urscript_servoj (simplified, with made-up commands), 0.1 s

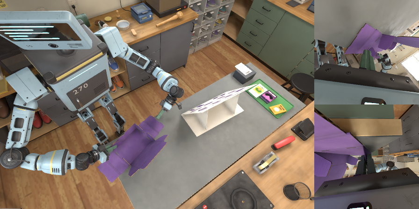R joints 60 52 -79 102 123 -36 95, 403 -107 36, 4 87 -49, -99 -2 -12, 6. L joints 39 38 -21 89 91 -87 49, 462 226 69, -1 -76 -65, 49 -57 66, 0. Torso joints 502. Base. Camera 854 -182 1114, -38 38 -84, 70 71 1
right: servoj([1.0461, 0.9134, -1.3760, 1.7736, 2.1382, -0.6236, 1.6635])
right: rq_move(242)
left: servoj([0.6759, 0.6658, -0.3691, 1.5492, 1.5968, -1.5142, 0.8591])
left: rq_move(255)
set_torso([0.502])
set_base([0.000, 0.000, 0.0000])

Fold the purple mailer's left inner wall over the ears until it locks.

right: servoj([0.9577, 0.9064, -1.2894, 1.7256, 2.2597, -0.6718, 1.5244])
right: rq_move(253)
left: servoj([0.6444, 0.7236, -0.3679, 1.5865, 1.5288, -1.4912, 0.4589])
left: rq_move(254)
set_base([0.000, 0.000, 0.0003])
